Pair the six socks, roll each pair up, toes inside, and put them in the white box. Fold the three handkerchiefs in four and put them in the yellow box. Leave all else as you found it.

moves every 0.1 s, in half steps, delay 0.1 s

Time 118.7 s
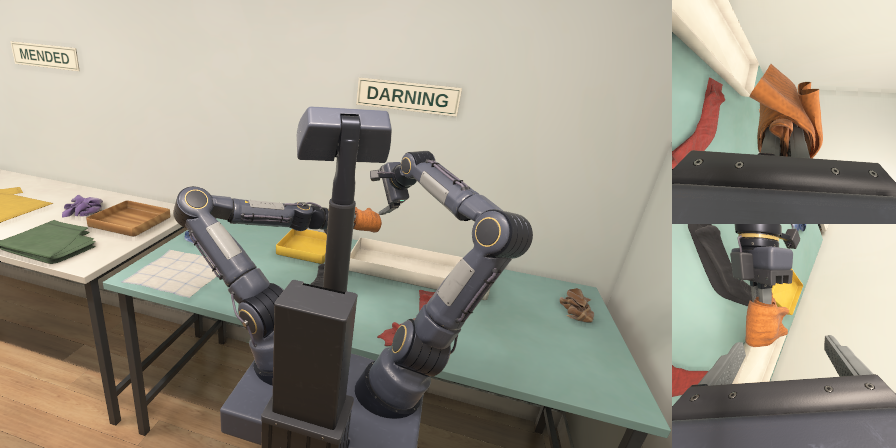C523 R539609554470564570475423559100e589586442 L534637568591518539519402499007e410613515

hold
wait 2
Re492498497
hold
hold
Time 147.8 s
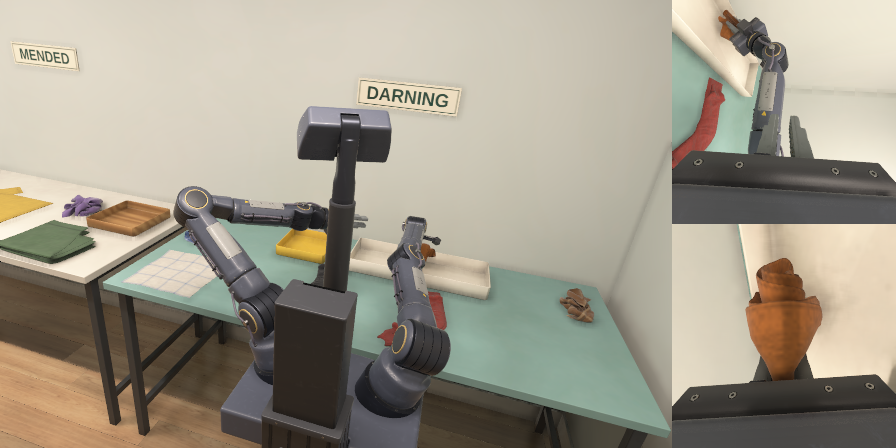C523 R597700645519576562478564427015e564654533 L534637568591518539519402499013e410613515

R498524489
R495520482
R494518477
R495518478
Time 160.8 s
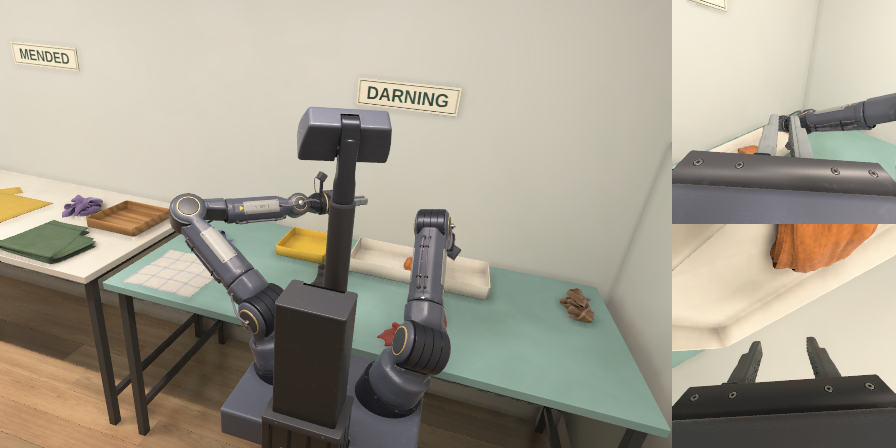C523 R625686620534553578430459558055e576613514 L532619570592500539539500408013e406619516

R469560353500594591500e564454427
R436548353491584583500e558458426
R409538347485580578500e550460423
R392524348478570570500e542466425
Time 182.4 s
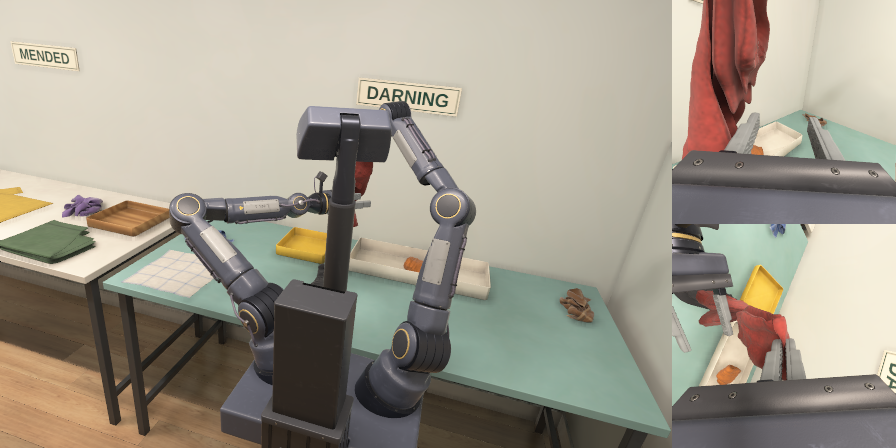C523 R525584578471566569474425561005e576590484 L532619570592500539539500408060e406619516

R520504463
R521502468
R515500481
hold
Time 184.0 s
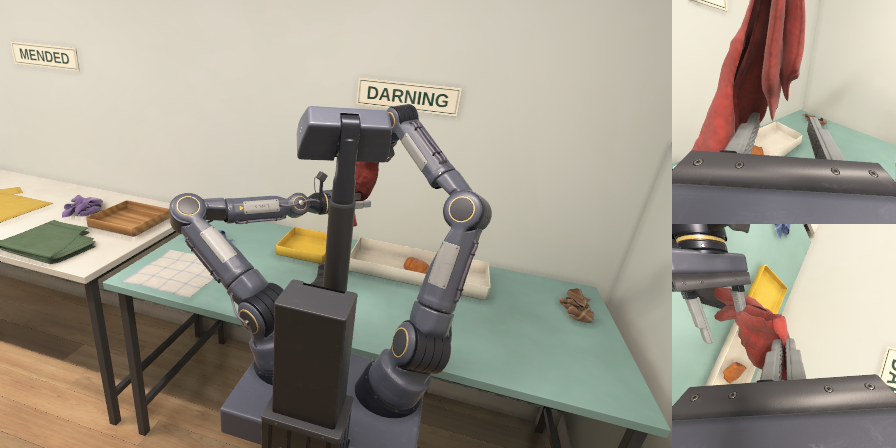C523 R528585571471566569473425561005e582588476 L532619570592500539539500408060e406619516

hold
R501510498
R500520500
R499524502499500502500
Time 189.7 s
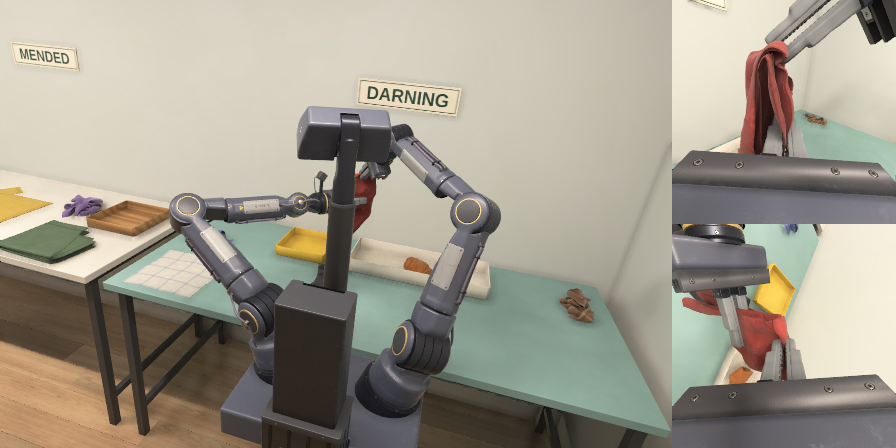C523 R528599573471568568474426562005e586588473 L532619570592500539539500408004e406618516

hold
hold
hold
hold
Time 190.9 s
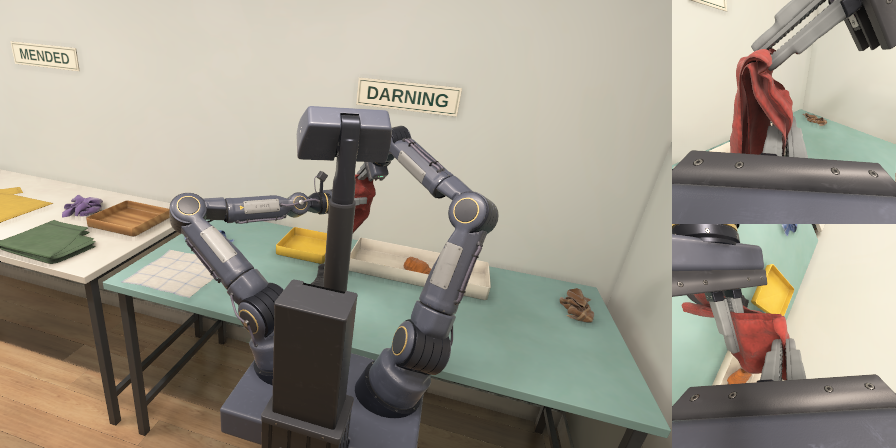C523 R526601576471567568474426562005e585589475 L532619570592500539539500408004e406618516

R491518513
R493520514
R494522513
R493522510
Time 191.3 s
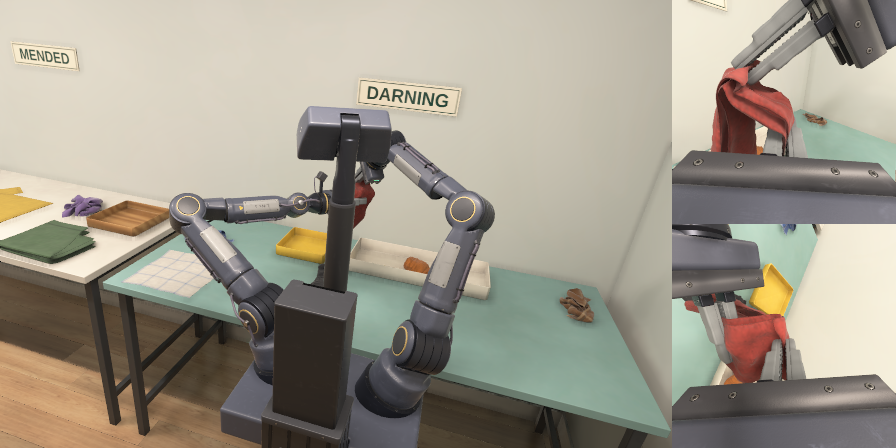C523 R524605579471567569474425561005e584590478 L532619570592500539539500408004e406618516

R495522508
R497514505
hold
hold
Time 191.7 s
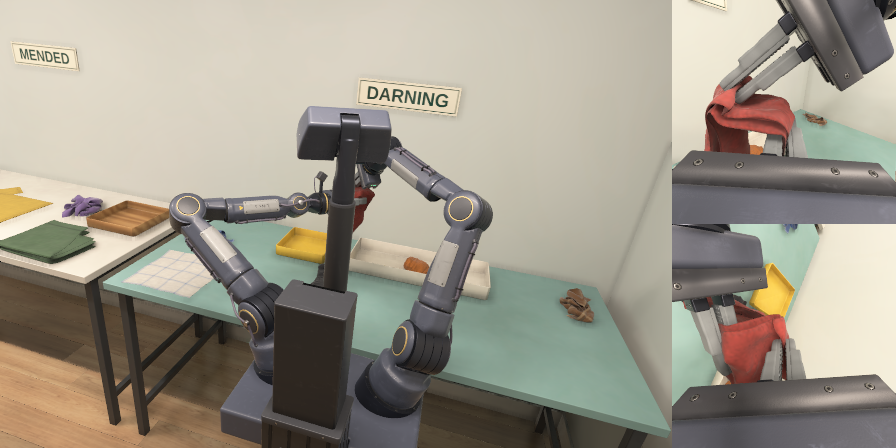C523 R523610582471567569474425561005e584590479 L532619570592500539539500408004e406618516

hold
hold
hold
R501496498
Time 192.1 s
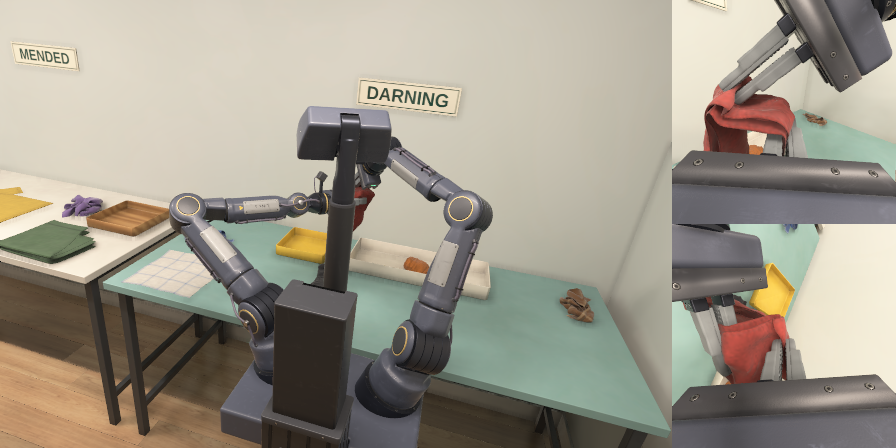C523 R523610582471567569474425561005e584590479 L532619570592500539539500408004e406618516

hold
hold
R501498496
hold
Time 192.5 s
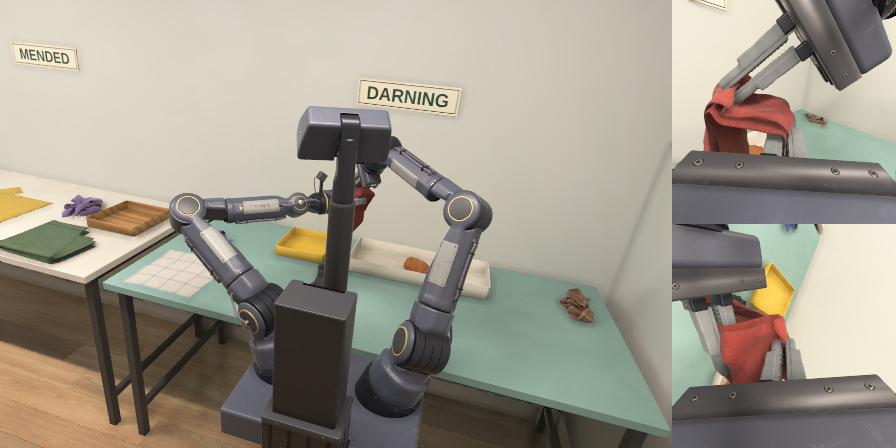C523 R523609582471567569474425561005e584590480 L532619570592500539539500408004e406618516

hold
hold
R501498498500500500517
hold
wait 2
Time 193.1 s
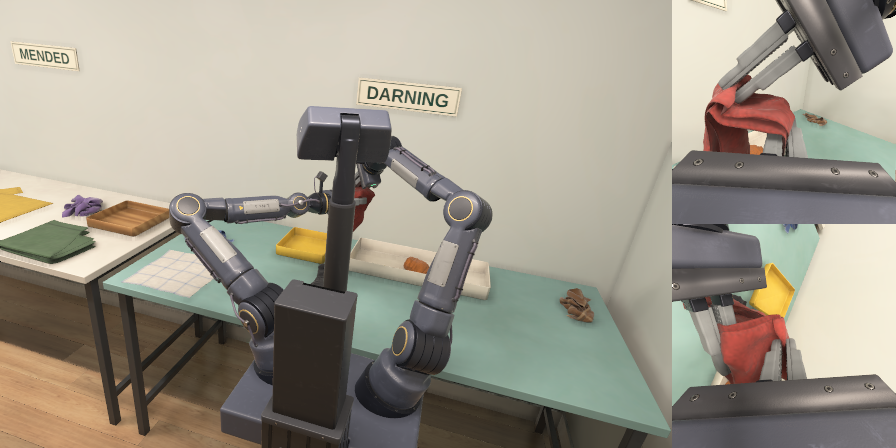C523 R523609582471567569474426561012e584590480 L532619570592500539539500408004e406618516

hold
hold
hold
hold
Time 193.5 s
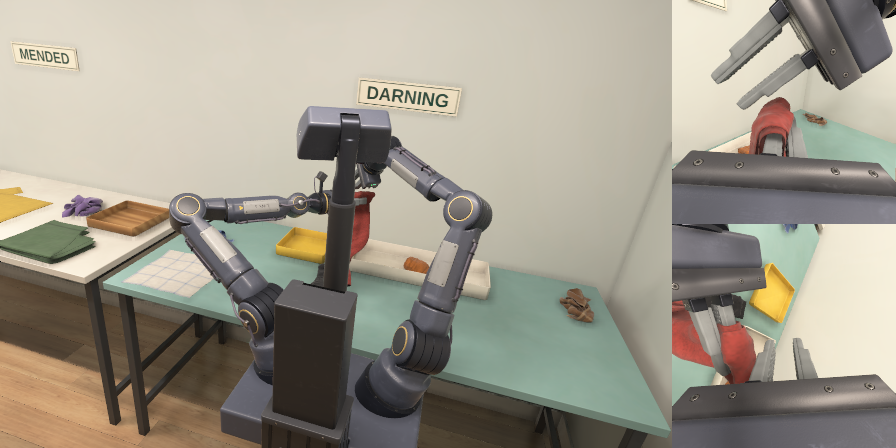C523 R523609582471567569474425561022e584590480 L532619570592500539539500408004e406618516

hold
hold
hold
R501496496500500500540
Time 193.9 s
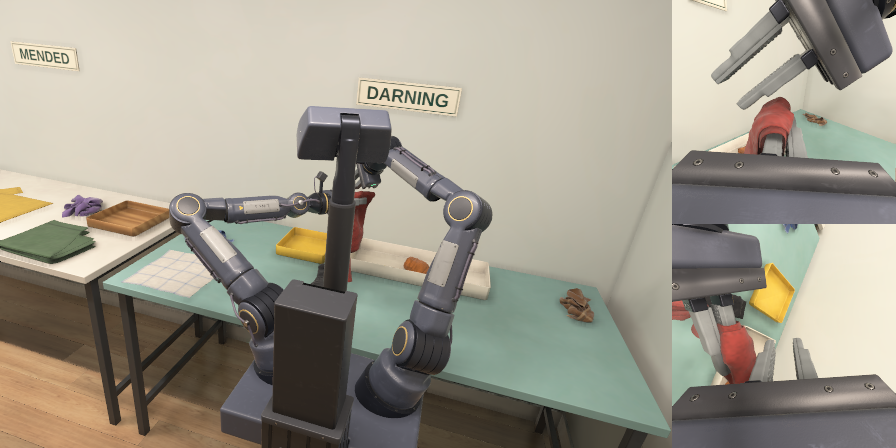C523 R523609582471567569474425561022e584590480 L532619570592500539539500408004e406618516

R503478488500500500540
R505458477500500500540
R510450471500500500540
R513456465500500500540
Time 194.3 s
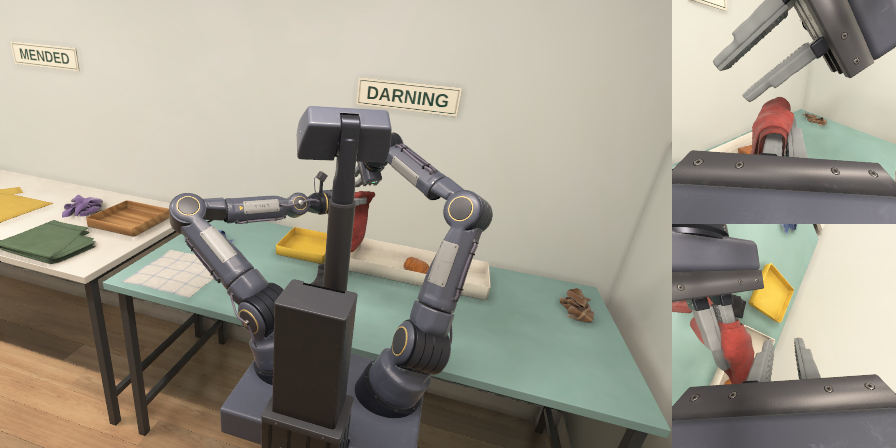C523 R523605580471567569474425561033e583590479 L532619570592500539539500408004e406618516

R521470461502500501540
R527482455503500502540
R531492453505500503534
R533496453508500503500
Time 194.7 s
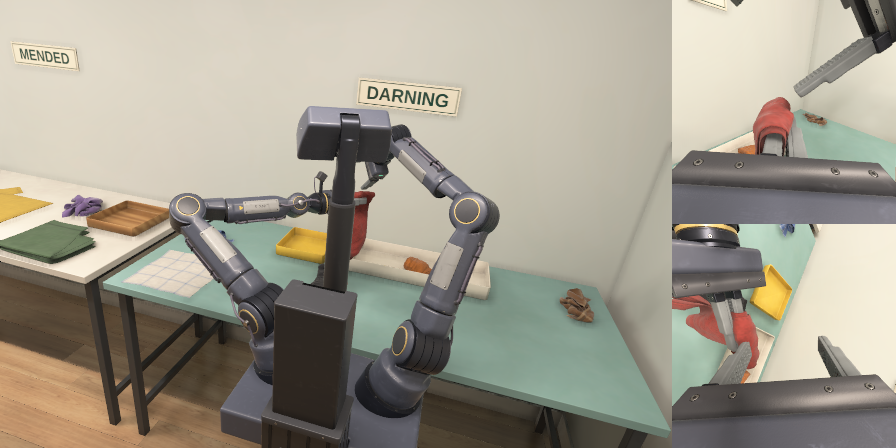C523 R527599573471566569474425561091e586588472 L532619570592500539539500408004e406618516

R535500454506500502500
R535502454506500502500
R537504455505500503500
R536506456505500503500
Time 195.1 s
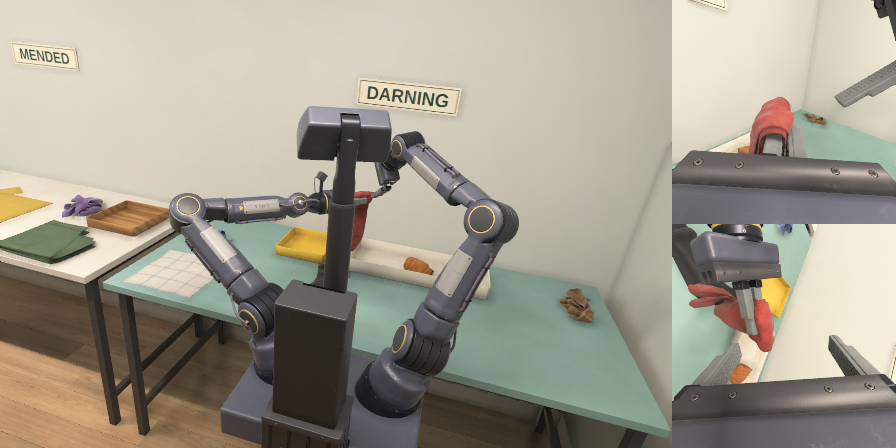C523 R534599563469562572476421557110e590587457 L532619570592500539539500408004e406619516

R537508458503500502500
R537510458504500501500
R537510458504500501500
R532510461503500502500
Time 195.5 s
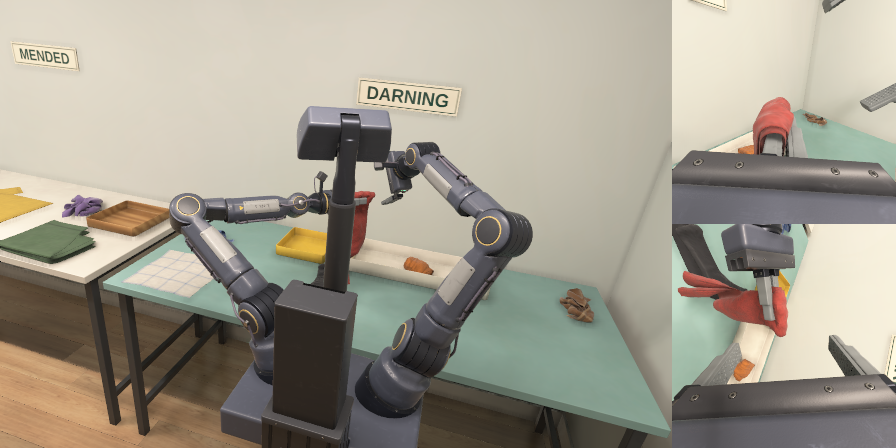C523 R541600555468559575477419554110e589586441 L532619570592500539539500408004e406619516

R522506474
R509502489
hold
hold
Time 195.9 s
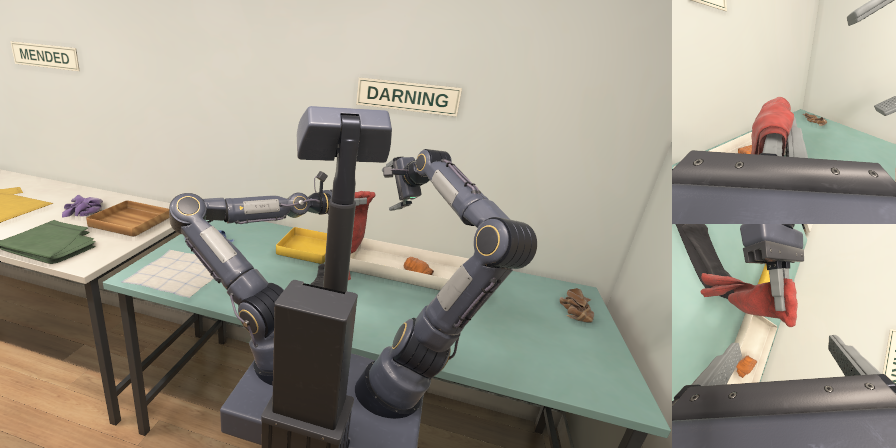C523 R546602550468557575478418553110e587587433 L532619570592500539539500408004e406618516

hold
hold
R499500497
R498500496
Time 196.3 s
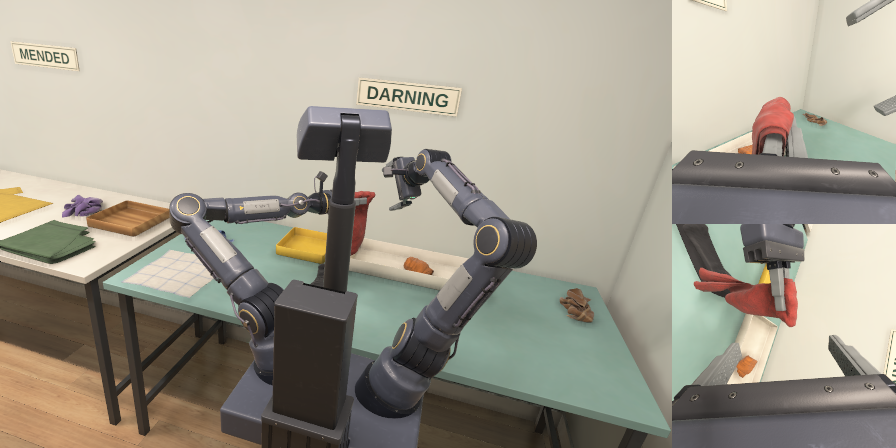C523 R546602550468557575478418553110e587587433 L532619570592500539539500408004e406618516

hold
hold
hold
hold
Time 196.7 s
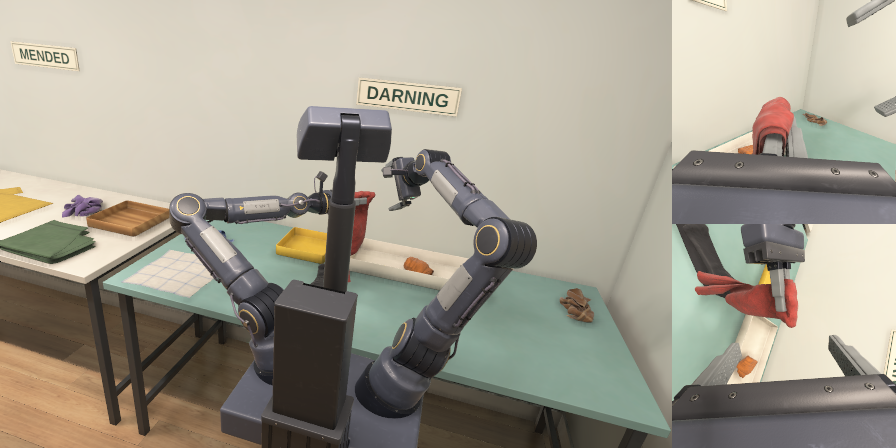C523 R546602550468557575478418553110e587587433 L532619570592500539539500408004e406618516

hold
hold
hold
hold
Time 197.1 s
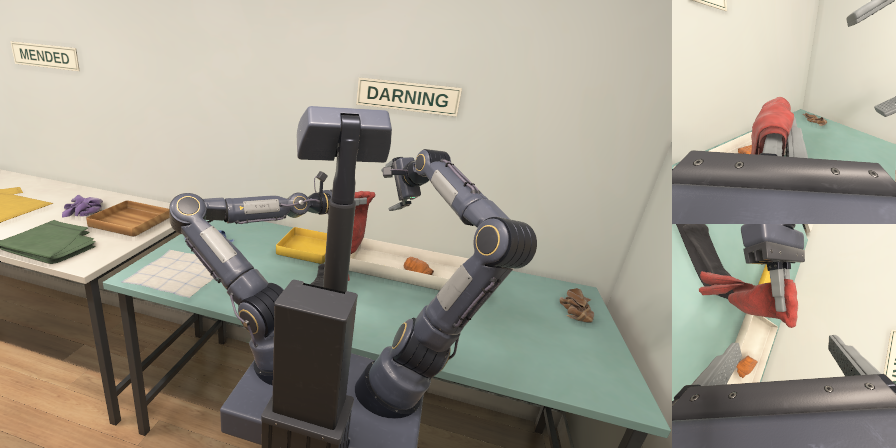C523 R546602550468557575478418553110e587587433 L532619570592500539539500408004e406618516

hold
hold
hold
hold
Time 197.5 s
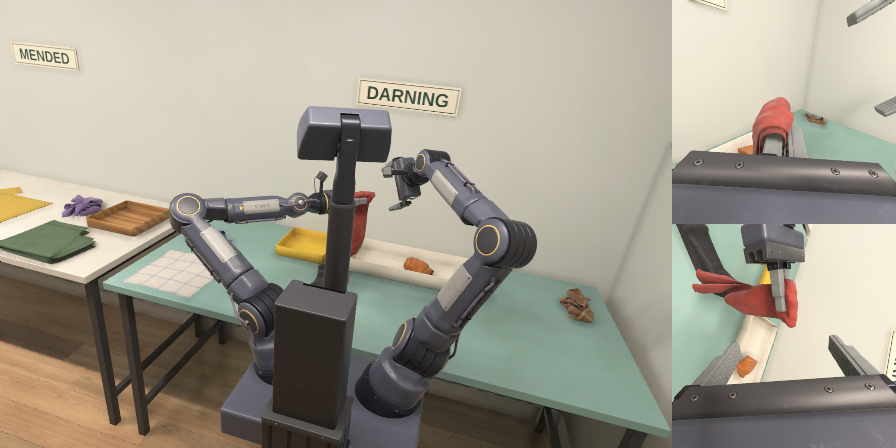C523 R546602550468557575478418553110e587587433 L532619570592500539539500408004e406618516

hold
hold
hold
hold
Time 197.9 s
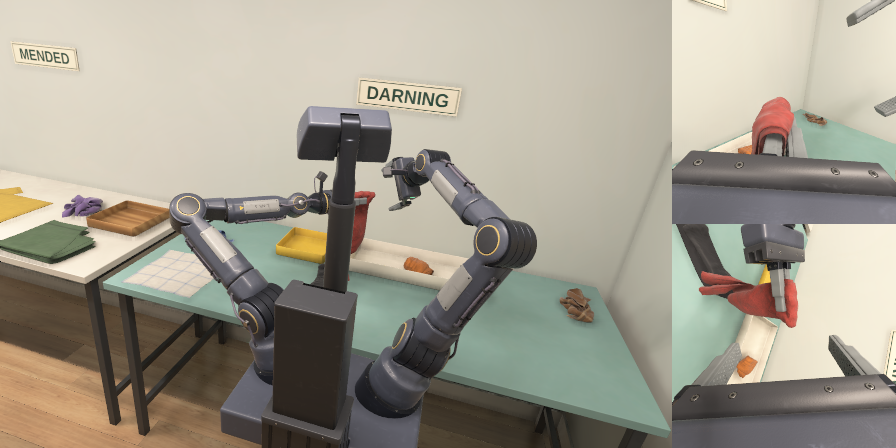C523 R546602550468557575478418553110e587587433 L532619570592500539539500408004e406618516

hold
hold
hold
hold
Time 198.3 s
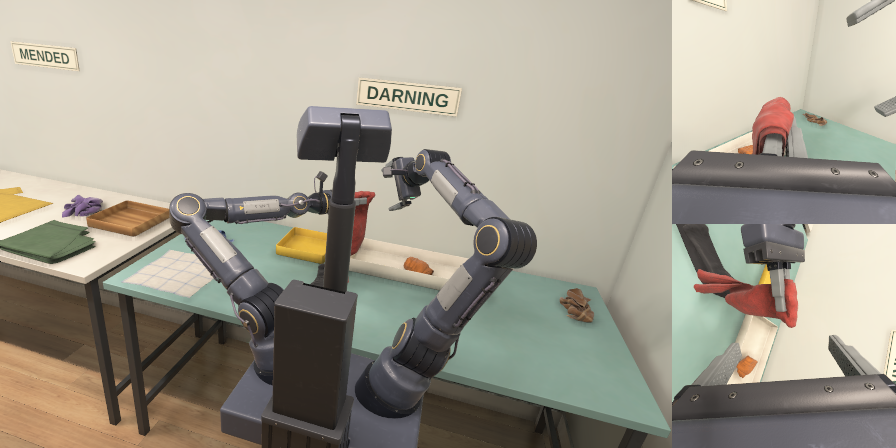C523 R546602550468557575478418553110e587587433 L532619570592500539539500408004e406618516

hold
hold
hold
hold
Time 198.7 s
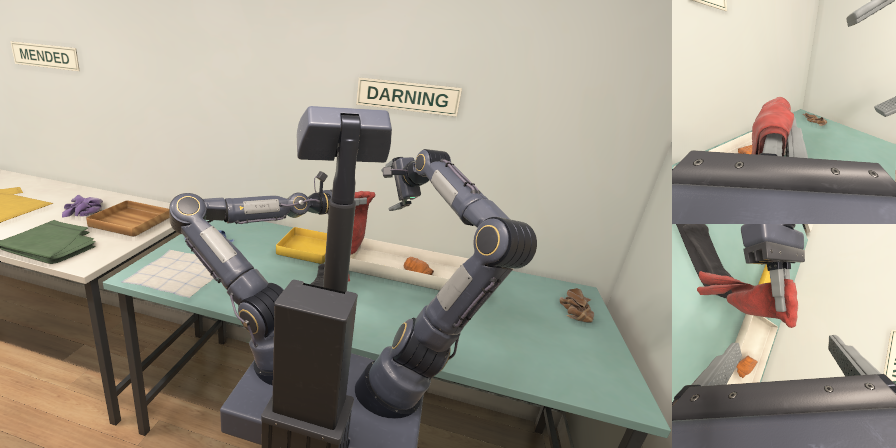C523 R546602550468557575478418553110e587587433 L532619570592500539539500408004e406618516

hold
hold
hold
hold
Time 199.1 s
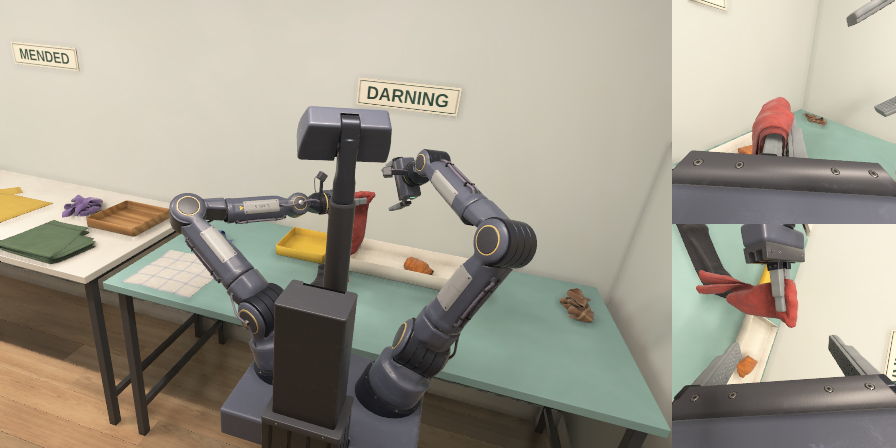C523 R546602550468557575478418553110e587587433 L532619570592500539539500408004e406618516

hold
hold
hold
hold
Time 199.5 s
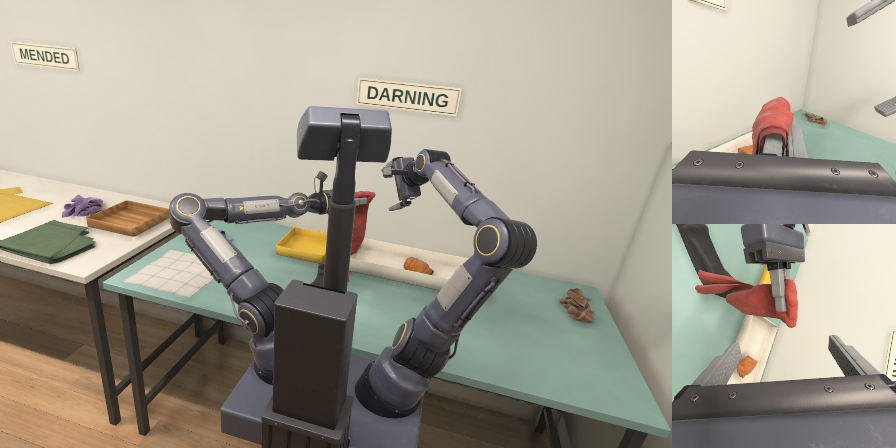C523 R546602550468557575478418553110e587587433 L532619570592500539539500408004e406618516

hold
hold
hold
L501498498502500501500
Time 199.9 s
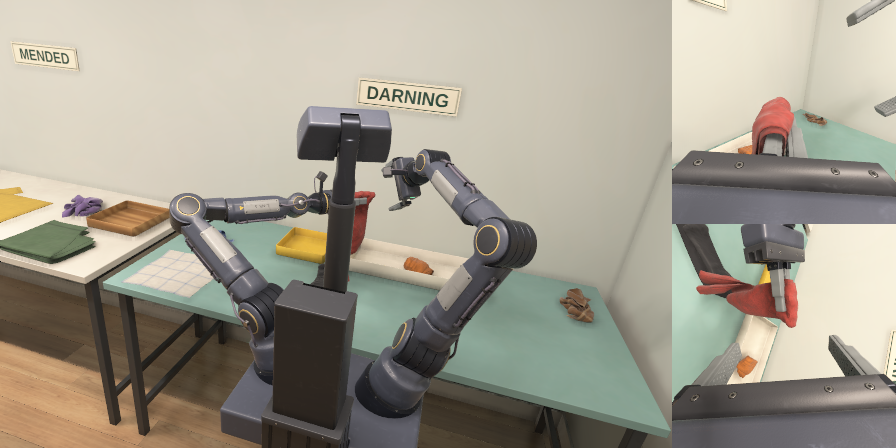C523 R546602550468557575478418553110e587587433 L532619570592500539539500408004e406618516

L501498498508500503500
L501498496513500506500
L501500496521500509500
L501500496528500511500
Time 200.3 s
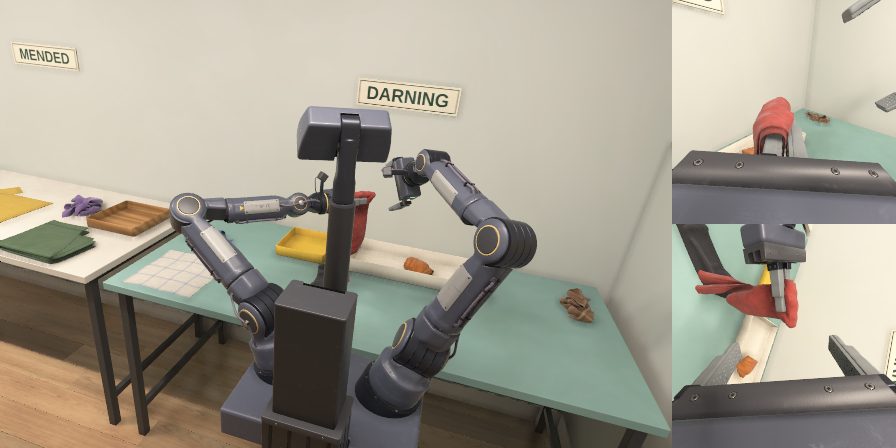C523 R546602550468557575478418553110e587587433 L532619570592500539539507408004e406618516

L501500498535500516500
L501500498541500517500
L501500496546500521500
L501500496554500523500
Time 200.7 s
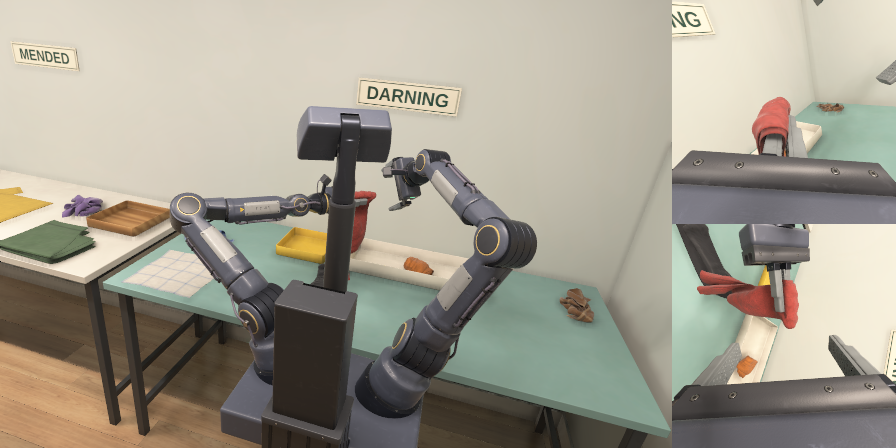C523 R546602550468557575478418553110e587587433 L532619570592500539536535414004e406618516

L502500497559500527500
L502502497565502528500
L502502497571502530500
L501502496575500532500
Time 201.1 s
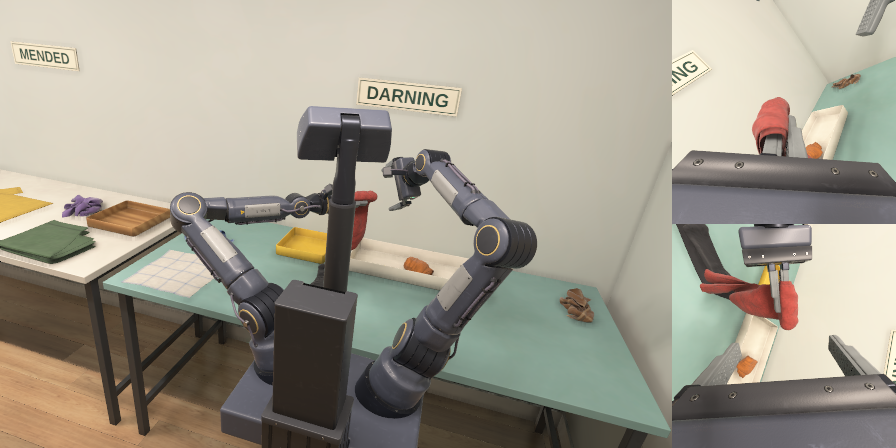C523 R546602550468557575478418553110e587587433 L533620570592501539525575438004e406618516

L501502496580500535500
L502502497584502536500
L502502497587502538500
L502502497587502538500
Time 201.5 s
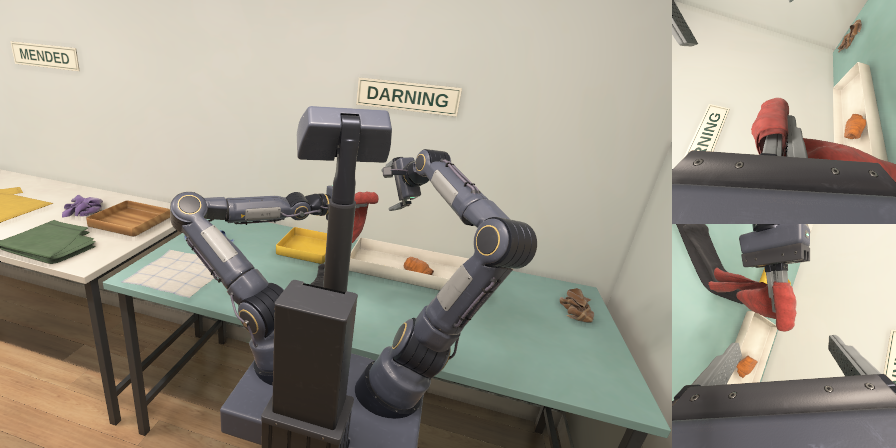C523 R546602550468557575478418553110e587587433 L533620569592502539502600491004e407617516

L502502494592502541500
L502502497594504540500
L502502497595504541500
L501502498597504542500e502500501
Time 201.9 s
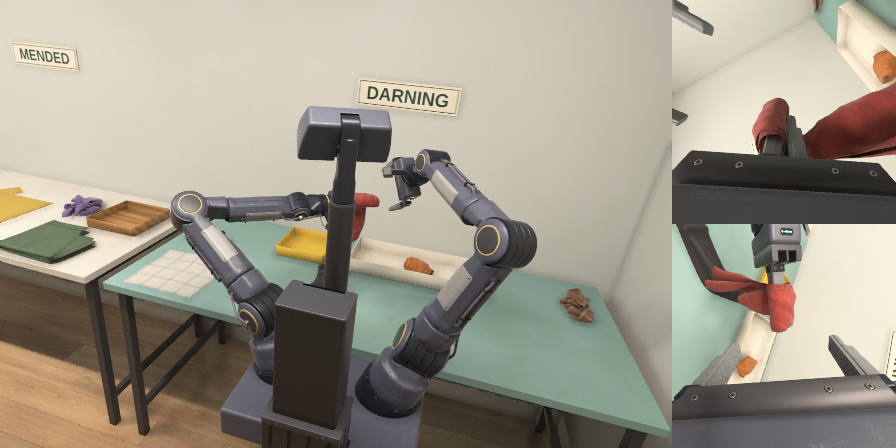C523 R546602550468557575478418553110e587587433 L533621569592503539475580554004e407617516

L501502496597504542500
L501502496597504542500
L502502497599504543500
L502502497595504541500
